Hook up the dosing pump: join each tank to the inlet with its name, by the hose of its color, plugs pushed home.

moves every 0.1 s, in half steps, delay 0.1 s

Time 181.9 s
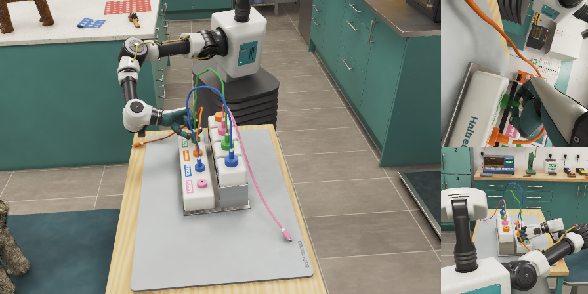C535 R478700556573541446562494579001t514536605i519558607m507545563r490542556l478542551e416656634

R500510503500484500500
R501512501499470501500
R500512500499466501500
R499512501500466500500
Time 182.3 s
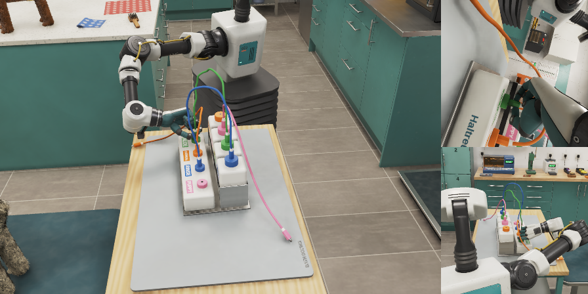C535 R478700557579541454553494585000t514536605i518558607m507545563r490543556l478542551e418654632

R500512503500466500500
R500512503500464500500
R500512503499468501500
R501512504499490501500
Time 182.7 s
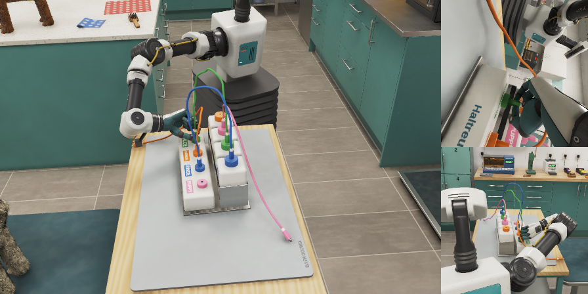C535 R478700557588541475531493595000t515537603i518559608m507545563r490543556l478542551e432651619

R500510506499512501500t506522487i506474480
R498510507499516499500
hold
hold
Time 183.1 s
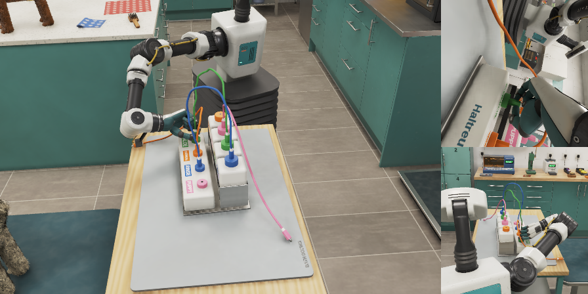C535 R478700557587540471534494594000t515537603i518558609m507545563r490543556l478542551e432651620

hold
hold
hold
hold
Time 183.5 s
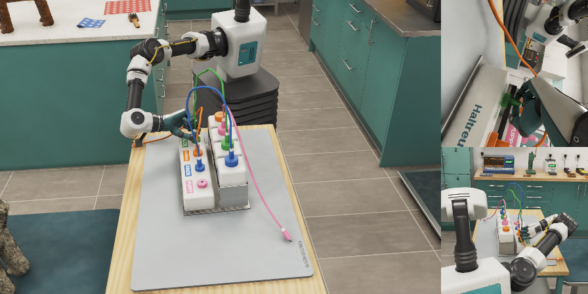C535 R478700557587540471534494594000t515537603i518558608m507545563r490543556l478542551e432651620

R500506506
R500502506
R500500506t505516492i504481486m500499503r500499502l500499501
R500498506t503503499i501495495m500498507r500497504l501498505
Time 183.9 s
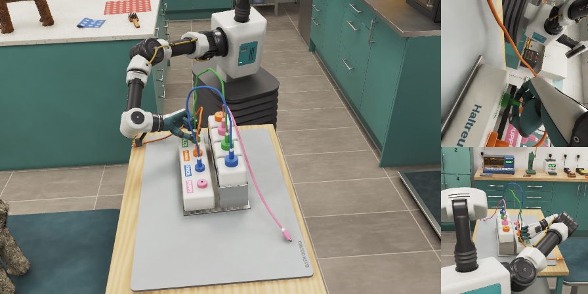C535 R478700557587541471534493594000t515537603i518558608m507545563r490543556l478542551e431651620

Rt502493504i499505499m500499506r500499506l500498506
Rt502491504i499507499m500499508r500499505l501498507
R500496506t502491504i499506499m500500503l501499506
R497492506t500495500i499505500m499500504r500500502l501499503
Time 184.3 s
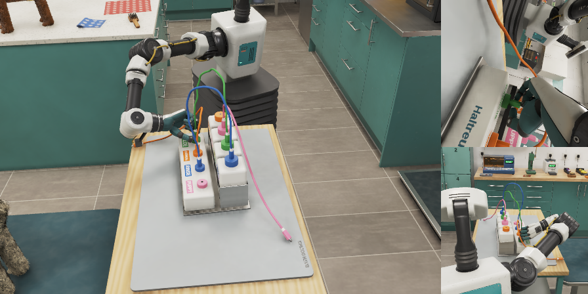C535 R478700557587541471535494594009t517529607i518564607m507543571r490541563l479539558e431651621

R484486509t500499499i500502500m499501504r500500502l500500501
R468480515m500501503r500500502
R452474522i500499500m500500501
R445470523
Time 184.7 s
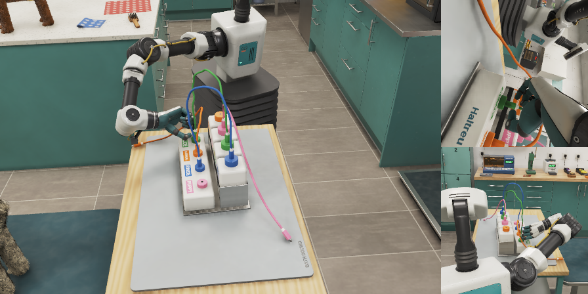C535 R473697559587541471535494594014t518527607i517568607m506544575r490541565l479539560e428651623

R454474520
R467480517
R485488511
hold
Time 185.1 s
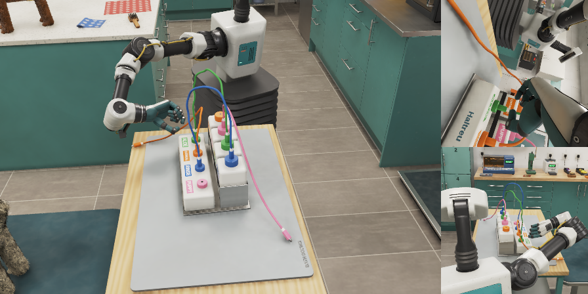C535 R464693562587540471535494594013t518527607i517567607m506543575r490541565l479539560e423653627

R501496504
hold
hold
R494496508498498510500
R487494509496496520500
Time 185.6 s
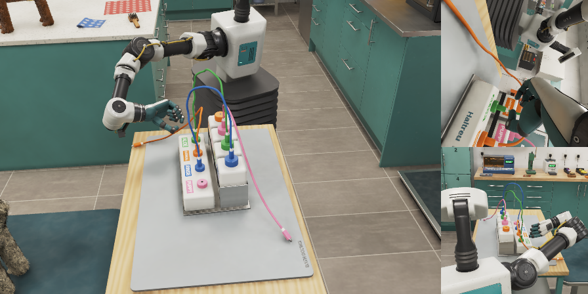C535 R464693562586541471534494594013t518527607i517567607m506543575r490541565l479539560e423653627

R480492513496494528500
R475494514496492534500
R472494514494492538500
R472492514495492539500
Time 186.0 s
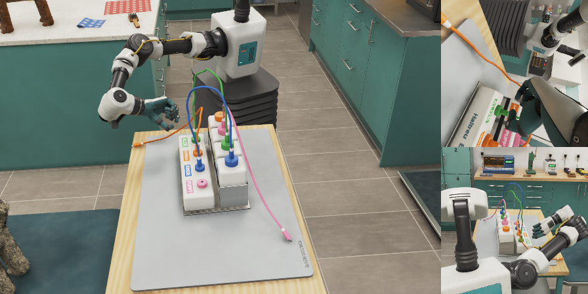C535 R459693564577557473530504595013t518527607i517567607m506543575r490541565l479539560e422650629

R471492516495492539500
R471494516497492538500
R471494516497492538500
R472494517497492538500
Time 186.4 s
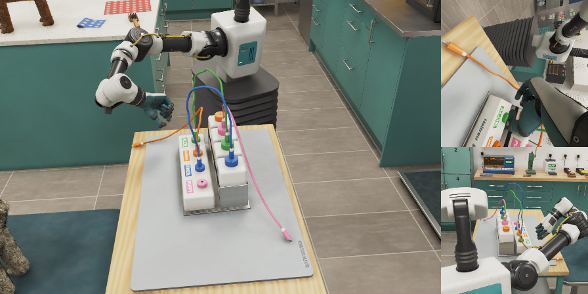C535 R451693566560575474522515596013t518527607i517567607m506543575r490541565l479539560e422646631

R471496518497492538500
R469496517500492538500
R468496515500492538500
R471498516501490537500
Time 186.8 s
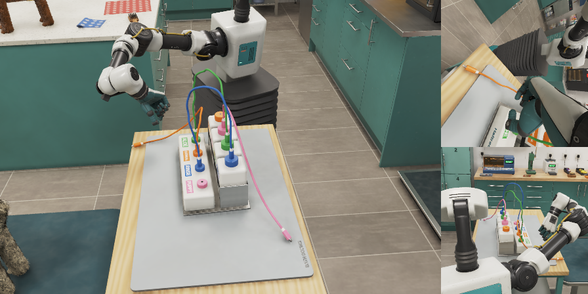C535 R444694569539589476512521597013t518527607i517567607m506543575r490541565l479539560e422641633

R469500517501490537500
R468500518502490538500
R468502518504490537500
R468504518507488537500
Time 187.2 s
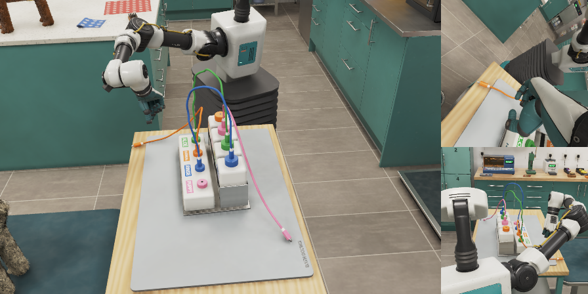C535 R436694571516596478499522597013t518527607i517567607m506543575r490541565l479539560e423637634

R468508518510488537500
R465512518511488536500
R465522521514486533500
R465532521515486532500
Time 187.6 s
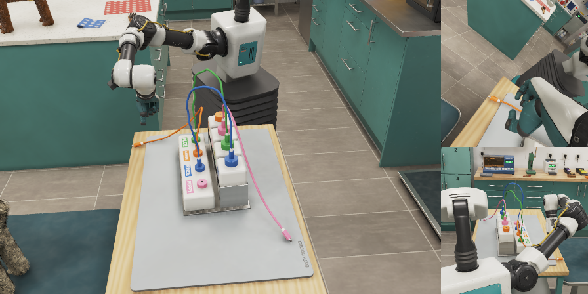C535 R428697575493599485485514598013t518527607i517567607m506543575r490541565l479539560e426635633

R471554518516488526500
R478570517515490519500
R488570511
R497552506
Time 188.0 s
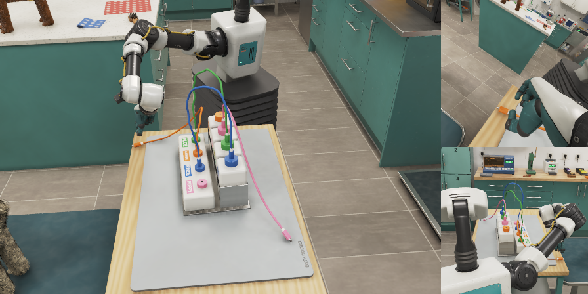C535 R422710578477597494476500597013t518527607i517567607m506543575r490541565l479539560e428638629

R501526504
R501506504
hold
hold
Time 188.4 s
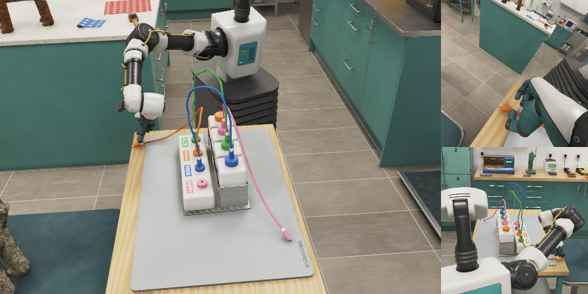C535 R421716578477597494476500597013t518527607i517567607m506543575r490541565l479539560e428640627

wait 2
R503504503
R501512501
R500520500499498501500
R500522500499496501500
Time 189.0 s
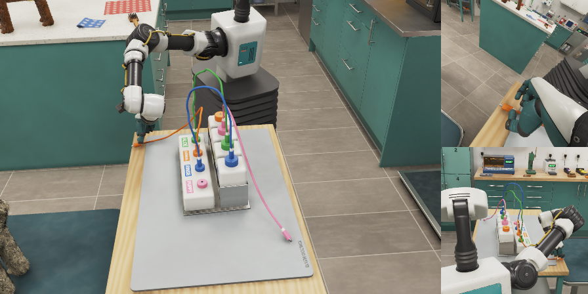C535 R421717578477597494476500597013t518527607i517567607m506543575r490541565l479539560e429641626

R501524501
R501522501
R500516503
R501510504
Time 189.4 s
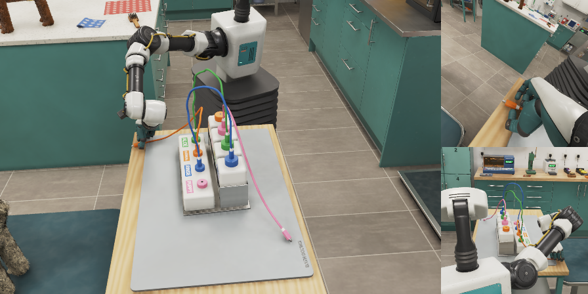C535 R421723578476597494474500597013t518527607i517567607m506543575r490541565l479539560e430642625

R501504504
hold
hold
Rt500505500i501495500
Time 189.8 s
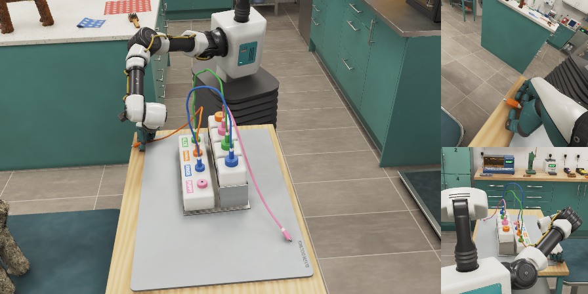C535 R421725578476597494474500597013t518527606i517567607m506543575r490541565l479539560e430643624

hold
Ri501495500
Ri500495500
Rt500501500i500495500
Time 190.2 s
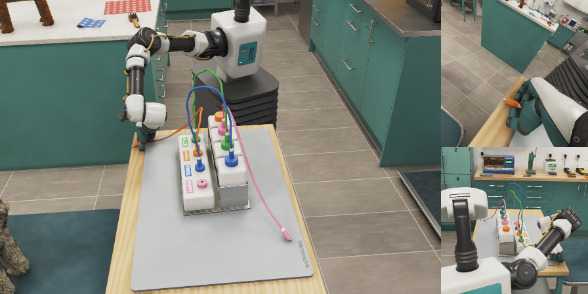C535 R421725578476597494474500597006t518532607i518562608m506543575r490541565l479539560e430643624

Rt500502500i500495500
Rt500503498i501495498m500500499l500500499
Rt502514492i503486491m500500497r500500498l500500498
Rt503523485i505479484m500500497r500500497l501500497
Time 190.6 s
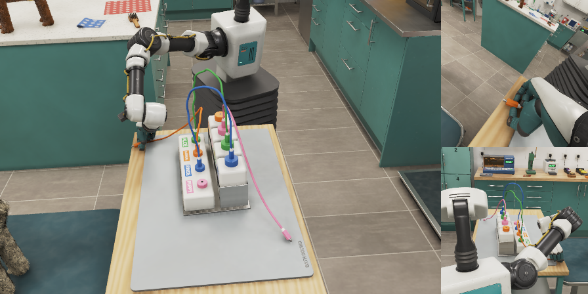C535 R421725578476597494474500597003t517532607i518559608m506543574r490541565l478539560e430643624

Rt503526483i505477482m500500497
Rt503525485i505477483m500500497r500500497l501501497
Rm500500497r500500497
Rm500500497l501501498
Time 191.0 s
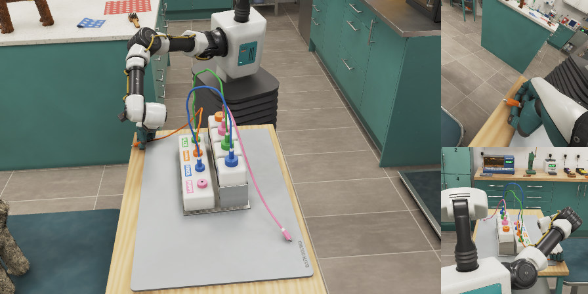C535 R421725578476597494474500597000t517536604i519557607m506543570r490541562l479539556e430643624

Rm500500497r500501497l500500498
hold
Rm500500497r500501497l500500498
hold
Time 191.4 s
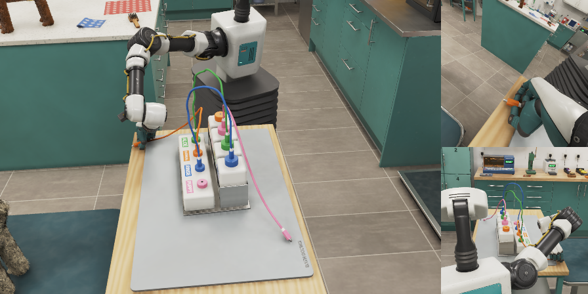C535 R421725578476597494474500597000t517536605i519558607m506543566r490541559l479540554e430643624

hold
R500476503m500501498r500501499l500501499
R503452503
R508426503499500499500
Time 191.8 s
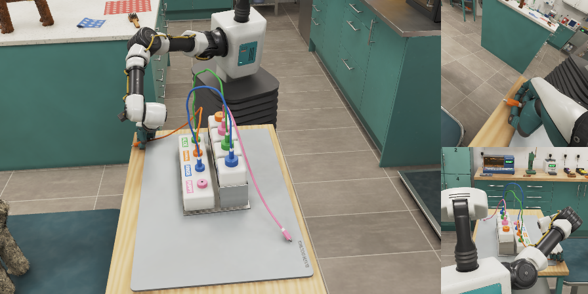C535 R421723578476597494474500597000t517536605i519558607m506544564r490542557l479540552e430643625

R515412502494502497500
R530402500489506491500
R547402501484508485500
R561410501481510479500
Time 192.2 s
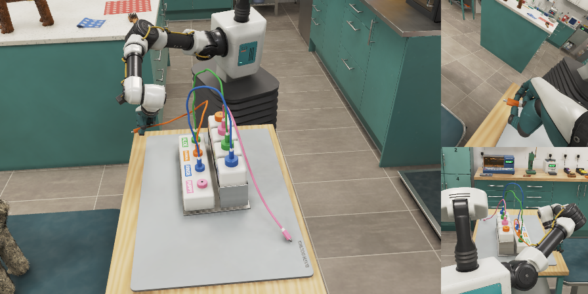C535 R424707577480597490476505597000t517536605i519558607m506544563r490542556l478541552e427637630

R569422502481512474500
R572434502483512469500
R575440502483512467500
R576448504485510465500
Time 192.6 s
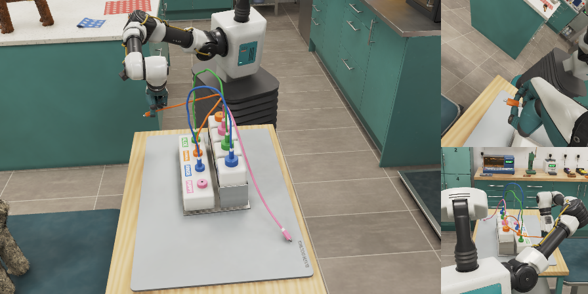C535 R439691577495598478486521597000t517536605i519558607m506544563r490542556l478541552e426630636

R575454505486510464500
R575458505489510464500
R575462505490508463500
R576464506490508463500
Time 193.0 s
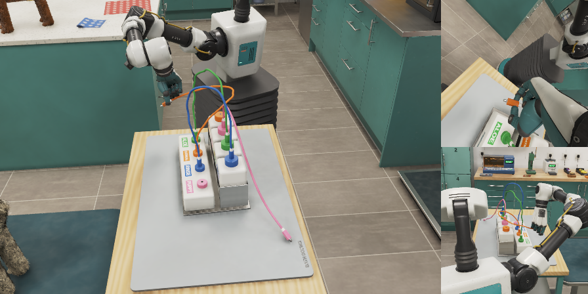C535 R455681577517593469500532595000t517536605i519558607m506544563r490542556l478541552e424628640

R576464506492508461500
R575466508492506461500
R576468506492506461500
R575470508492506461500
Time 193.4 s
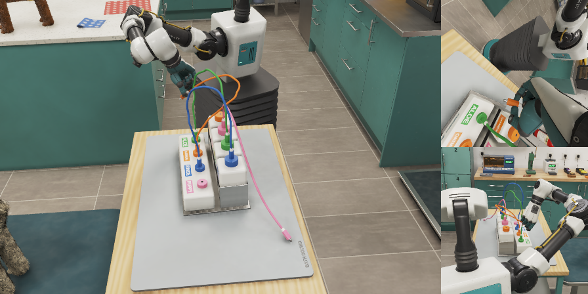C535 R471674577539584462514535593000t517536605i519558607m506544563r490542556l478541552e421629642

R575470508492506461500
R575472508492506461500
R576472506492506461500
R576472506492504461500
